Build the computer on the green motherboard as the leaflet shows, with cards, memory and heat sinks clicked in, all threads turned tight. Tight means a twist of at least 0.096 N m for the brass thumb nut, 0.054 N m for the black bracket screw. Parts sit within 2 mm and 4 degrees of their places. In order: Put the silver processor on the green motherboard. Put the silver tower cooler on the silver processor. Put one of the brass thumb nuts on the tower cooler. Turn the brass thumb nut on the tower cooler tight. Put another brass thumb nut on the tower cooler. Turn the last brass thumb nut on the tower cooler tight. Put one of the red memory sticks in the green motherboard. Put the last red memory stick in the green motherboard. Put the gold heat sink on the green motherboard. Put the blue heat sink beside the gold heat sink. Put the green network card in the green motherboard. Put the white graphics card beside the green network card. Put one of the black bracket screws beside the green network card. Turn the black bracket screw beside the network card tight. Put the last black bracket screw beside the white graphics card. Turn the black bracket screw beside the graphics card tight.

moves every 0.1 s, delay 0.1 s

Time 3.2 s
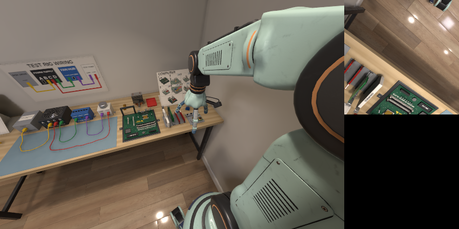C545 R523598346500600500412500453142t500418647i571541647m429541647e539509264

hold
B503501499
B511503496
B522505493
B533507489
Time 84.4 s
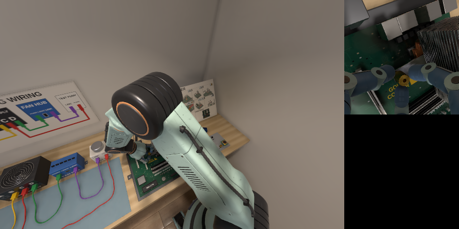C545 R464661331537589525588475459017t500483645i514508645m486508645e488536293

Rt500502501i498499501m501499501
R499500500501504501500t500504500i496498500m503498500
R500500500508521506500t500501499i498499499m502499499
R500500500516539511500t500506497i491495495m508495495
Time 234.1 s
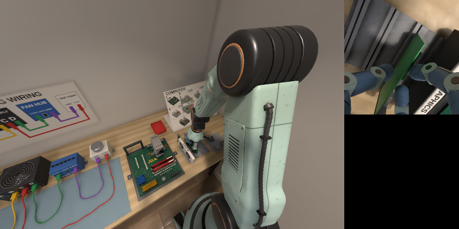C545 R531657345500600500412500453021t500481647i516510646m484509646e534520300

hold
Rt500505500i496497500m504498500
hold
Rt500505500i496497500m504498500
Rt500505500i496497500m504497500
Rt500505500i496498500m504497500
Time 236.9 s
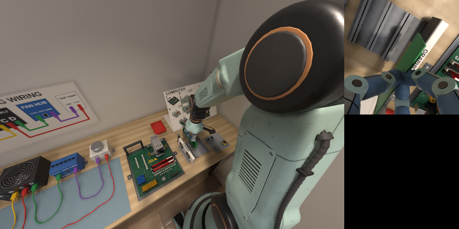C545 R523634342500600500412500453000t500493646i505504645m495504646e536512280

R458474489
R456475488
R455475488
R456476488
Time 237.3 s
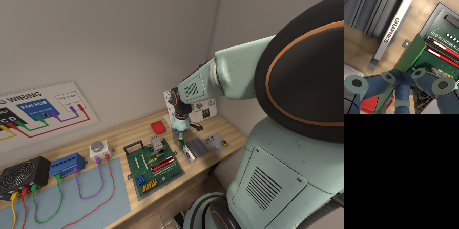C545 R507624338501600500412501453000t500493646i505504645m495504646e536511274

R455479488
R455485488
R455495487
R454504487
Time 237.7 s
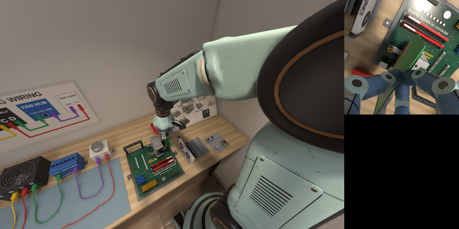C545 R488616333501600501412501453000t500493646i505504645m495504646e534510272

R453511487
R451516487
R451518487
R453519487500500501500
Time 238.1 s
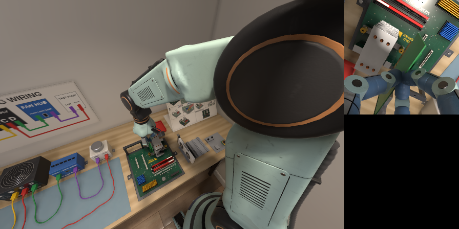C545 R465622326501600500412501453000t500493646i505504645m495504646e522514280

R456520487
R461523489
R471529492
R481534495
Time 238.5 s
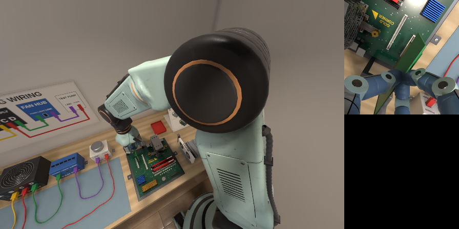C545 R450630322501600500412501453000t500493646i505504645m495504646e512518283

R492535498
R498535499
R500526500
R501516500500500500500
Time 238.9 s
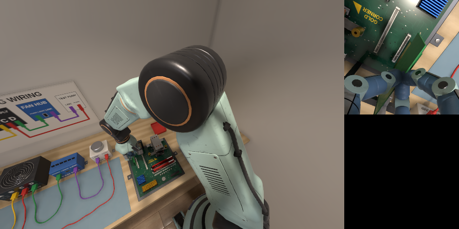C545 R446644321501600500412501453000t500493646i505504645m495504646e503524288

R501508500
hold
hold
hold
R500502500501500501500
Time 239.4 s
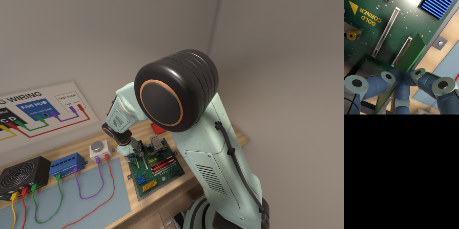C545 R446648321501600500412501453000t500493646i505504645m495504646e501526289

R500505500
R499507501501499501500
R500509501
R500509500
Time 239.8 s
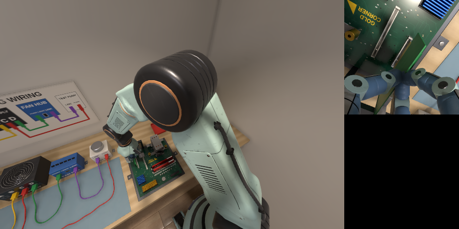C545 R446649321500600501412500453000t500493646i505504645m495504646e500526289

R500507500
R500507500
R500507500
R500507500
